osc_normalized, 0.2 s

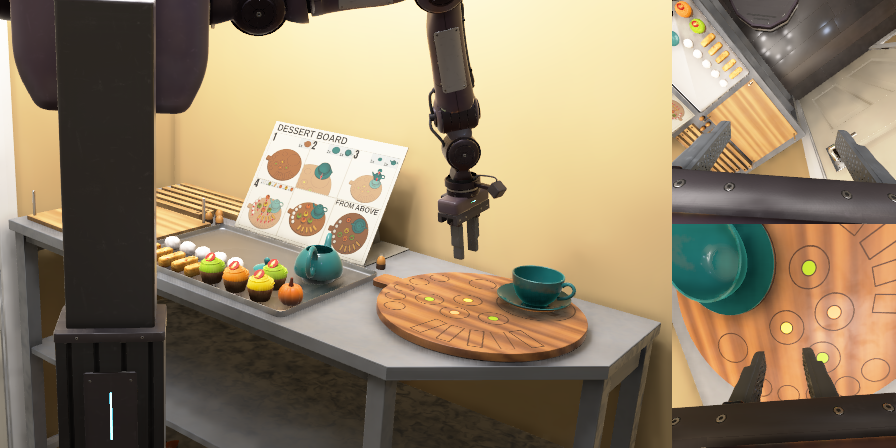R 181 -671 135, 5 -17 -98, -60 79 -16, 38. L 513 188 591, 0 0 -100, 0 100 0, 110. Base. Camera -1384 -116 665, 94 -17 -29, -16 -99 5

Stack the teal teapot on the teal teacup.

[0.159, 0.245, -0.008, 0.011, 0.048, -0.191, -0.29, -0.003, 0.001, 0.001, 0.000, 0.000, 0.000, -1.00, 0.000, 0.000, 0.000]
